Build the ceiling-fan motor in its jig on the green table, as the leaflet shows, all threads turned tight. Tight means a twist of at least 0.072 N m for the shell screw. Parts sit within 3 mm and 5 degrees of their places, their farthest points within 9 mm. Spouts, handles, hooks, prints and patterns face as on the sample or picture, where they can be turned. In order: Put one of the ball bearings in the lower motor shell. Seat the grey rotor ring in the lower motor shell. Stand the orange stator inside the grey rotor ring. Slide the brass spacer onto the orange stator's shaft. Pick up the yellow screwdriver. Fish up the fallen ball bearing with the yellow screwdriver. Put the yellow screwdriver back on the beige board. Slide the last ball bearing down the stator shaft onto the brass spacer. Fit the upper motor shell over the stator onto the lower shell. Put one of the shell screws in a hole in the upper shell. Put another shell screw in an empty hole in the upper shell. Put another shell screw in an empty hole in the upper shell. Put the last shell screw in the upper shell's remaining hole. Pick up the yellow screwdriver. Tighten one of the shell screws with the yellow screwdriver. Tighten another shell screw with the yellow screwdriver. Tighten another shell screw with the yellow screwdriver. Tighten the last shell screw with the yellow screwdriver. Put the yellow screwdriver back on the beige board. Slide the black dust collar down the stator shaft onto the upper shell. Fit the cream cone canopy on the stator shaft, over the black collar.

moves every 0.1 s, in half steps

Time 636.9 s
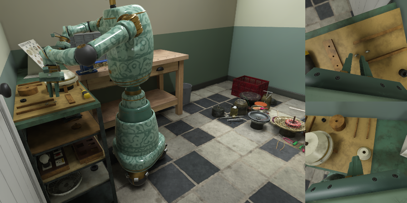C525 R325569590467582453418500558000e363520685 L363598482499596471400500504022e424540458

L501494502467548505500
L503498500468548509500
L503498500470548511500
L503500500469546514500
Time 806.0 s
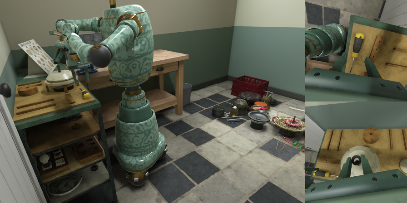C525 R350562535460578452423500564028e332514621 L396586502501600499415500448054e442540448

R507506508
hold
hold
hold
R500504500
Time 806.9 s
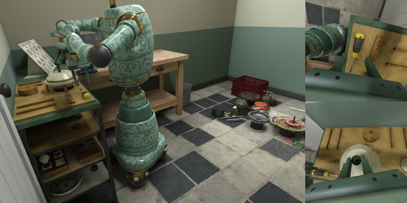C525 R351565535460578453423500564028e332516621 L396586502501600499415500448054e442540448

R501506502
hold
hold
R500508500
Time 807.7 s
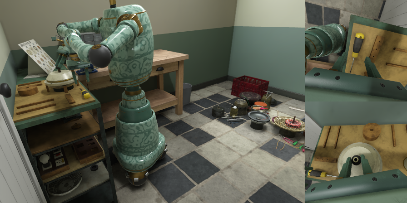C525 R351571535460578452423500564028e332520621 L396586502501600499415500448054e442540448

R500536500
R500534500
R500530500
R499526498
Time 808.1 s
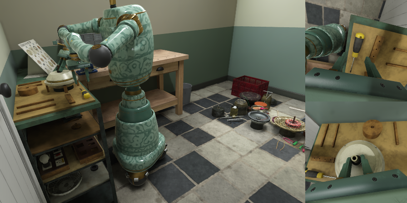C525 R351576535460578452423500564028e333524621 L396586502501600499415500448054e442540448

R499532498
R499538498
R497540500
R497542500
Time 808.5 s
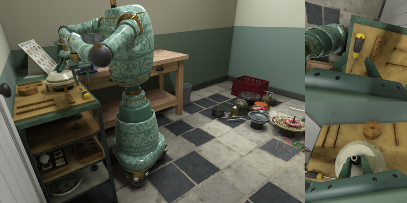C525 R351576535458576450423500564028e333525622 L396586502501600499415500448054e442540448

hold
hold
R500522500 L496500498
R501506502
R501502502
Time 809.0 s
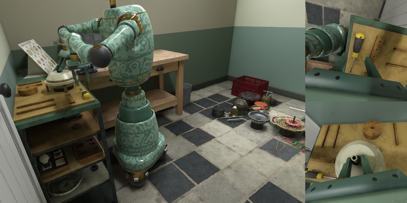C525 R351576535459577451423500564028e333525621 L396587502501600499415500448054e442540448

hold
R501502502
hold
R501502502502500499533
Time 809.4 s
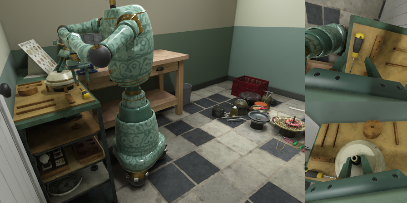C525 R351576535460578452423500564028e333524621 L396586502501600499415500448054e442540448

hold
hold
hold
hold
R503496503
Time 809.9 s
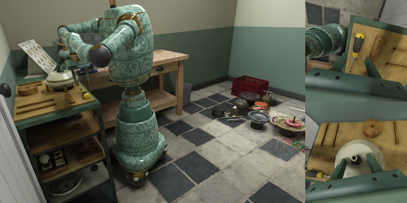C525 R351576535460579453423500564061e333524621 L396586502501600499415500448054e442540448

R505490506
R505476509
R501460513500502500500
R487450522502504499500
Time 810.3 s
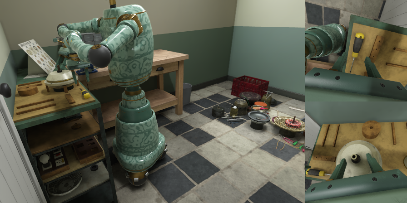C525 R351571537460579453424500565061e332520623 L396586502501600499415500448054e442540448

R471448533503506495500
R454462551506510492500
R440480565508514491500
R434500574508514491500
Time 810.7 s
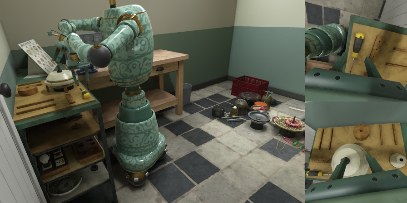C525 R344563545461582458427501569061e333514636 L396586502501600499415500448054e442540448

R434516579508514491500
R436530582509516489500
R441538581509516489500
R445544577509514489500
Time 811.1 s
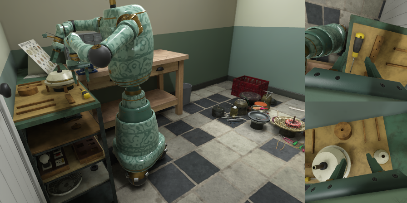C525 R328569564464588468437502578061e339516654 L396586502501600499415500448054e442540448

R448546577511514491500
R454552578509514492500
R460556572506514492500
R467556563506512492500
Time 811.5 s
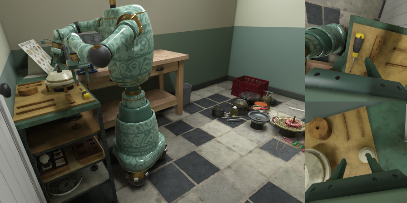C525 R317580580467592477445501584061e344520664 L396586502501600499415500448054e442540448

R478550548506508495500
R488538532
R496524517
R499510508
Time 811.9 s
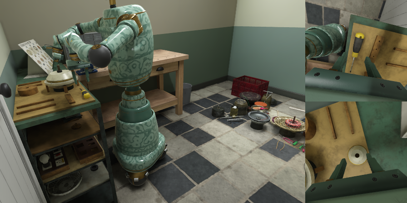C525 R314589588469593481448500586061e347522668 L396586502501600499415500448054e442540448

hold
hold
hold
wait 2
R500498497
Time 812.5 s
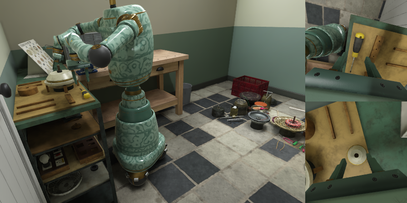C525 R314589588469593481448500586061e347522668 L396586502501600499415500448054e442540448

hold
hold
hold
R496512498
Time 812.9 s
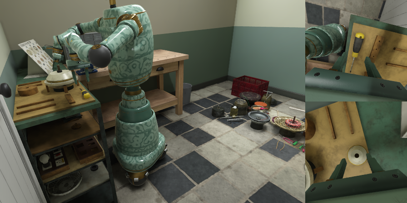C525 R314589588469593481448500586061e347522668 L396586502501600499415500448054e442540448

R490526495
R488532495
R489530496500502500500
R492522497
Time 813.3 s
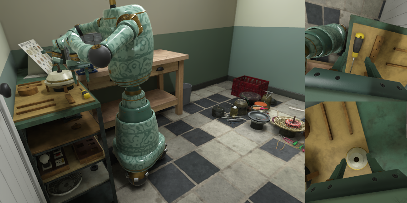C525 R311596587469593481449500586061e346525665 L396586502501600499415500448054e442540448

R496514495500500500500
R499506498
R500502500
hold
hold
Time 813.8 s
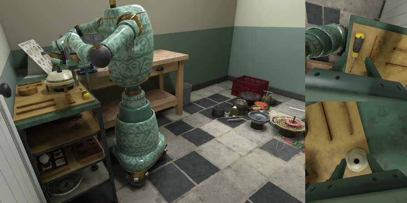C525 R310597586469593481449500586061e345526664 L396586502501600499415500448054e442540448

R501498502500500500480
hold
hold
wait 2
R503498500500500500496
